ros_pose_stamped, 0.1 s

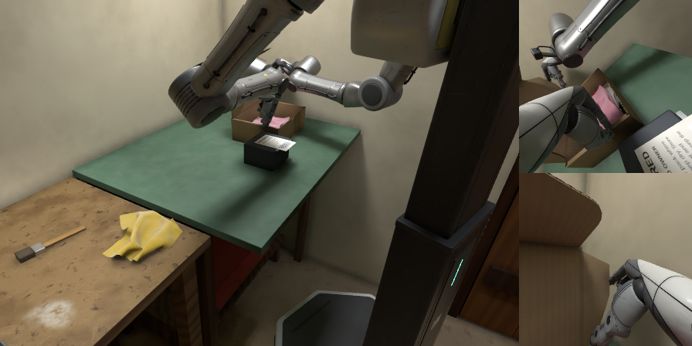R 775 -267 962, 66 24 -71, 70 -54 47, 63, tips 10 -2 134, 16 107 136, 6 47 80, -11 44 72. L 535 -45 893, 14 5 -99, -37 93 -1, 0, tips 17 -41 134, 18 -59 135, 7 -48 71, -11 -46 63. Base. Camera -305 725 1350, 65 -58 -50, -65 -76 3
right_pose: {position: {x: 0.7754, y: -0.2671, z: 0.9616}, orientation: {x: 0.793, y: 0.474, z: 0.375, w: 0.071}}
right_gripper: {position: 0.0626}
right_thumb: {thumb_x: 0.0100, thumb_y: -0.0019, thumb_z: 0.1341}
right_index: {index_x: 0.0160, index_y: 0.1068, index_z: 0.1359}
right_middle: {middle_x: 0.0063, middle_y: 0.0470, middle_z: 0.0801}
right_ring: {ring_x: -0.0106, ring_y: 0.0435, ring_z: 0.0716}
left_pose: {position: {x: 0.5353, y: -0.0455, z: 0.8928}, orientation: {x: -0.186, y: 0.980, z: 0.011, w: 0.072}}
left_gripper: {position: 0.0000}
left_thumb: {thumb_x: 0.0170, thumb_y: -0.0412, thumb_z: 0.1341}
left_index: {index_x: 0.0182, index_y: -0.0595, index_z: 0.1350}
left_middle: {middle_x: 0.0070, middle_y: -0.0476, middle_z: 0.0713}
left_ring: {ring_x: -0.0108, ring_y: -0.0457, ring_z: 0.0635}
base: {forward: 0.0000, left: 0.0000, turn_left: 0.000}

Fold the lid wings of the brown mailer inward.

right_pose: {position: {x: 0.7745, y: -0.2675, z: 0.9612}, orientation: {x: 0.794, y: 0.475, z: 0.374, w: 0.071}}
right_gripper: {position: 0.0540}
right_thumb: {thumb_x: 0.0110, thumb_y: 0.0081, thumb_z: 0.1341}
right_index: {index_x: 0.0160, index_y: 0.1098, index_z: 0.1349}
right_middle: {middle_x: 0.0062, middle_y: 0.0468, middle_z: 0.0798}
right_ring: {ring_x: -0.0105, ring_y: 0.0430, ring_z: 0.0718}
left_pose: {position: {x: 0.5345, y: -0.0453, z: 0.8894}, orientation: {x: -0.185, y: 0.980, z: 0.011, w: 0.071}}
left_thumb: {thumb_x: 0.0240, thumb_y: -0.0642, thumb_z: 0.1251}
left_index: {index_x: 0.0215, index_y: -0.0371, index_z: 0.1248}
left_middle: {middle_x: 0.0069, middle_y: -0.0476, middle_z: 0.0714}
left_ring: {ring_x: -0.0108, ring_y: -0.0457, ring_z: 0.0634}
